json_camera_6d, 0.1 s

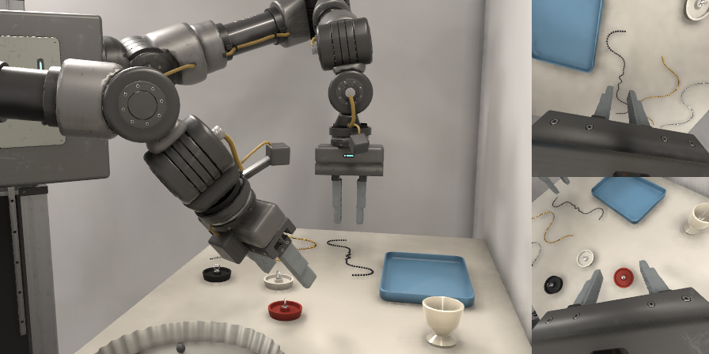R 25 118 722, 51 66 55, 65 12 -75, 65. L 141 66 961, 1 99 17, -98 -2 21, 26. Camera 298, -1 -99 -17
{"right": {"position": [0.025, 0.118, 0.722], "rotation": [0.559, -0.745, 0.365, 0.650, 0.120, -0.750], "gripper": 0.065}, "left": {"position": [0.141, 0.066, 0.961], "rotation": [-0.207, 0.166, -0.964, -0.978, -0.024, 0.206], "gripper": 0.026}}

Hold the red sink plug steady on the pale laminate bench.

{"right": {"position": [0.024, 0.118, 0.722], "rotation": [0.559, -0.745, 0.365, 0.650, 0.120, -0.750], "gripper": 0.065}, "left": {"position": [0.141, 0.066, 0.960], "rotation": [-0.215, 0.165, -0.962, -0.977, -0.025, 0.214], "gripper": 0.026}}
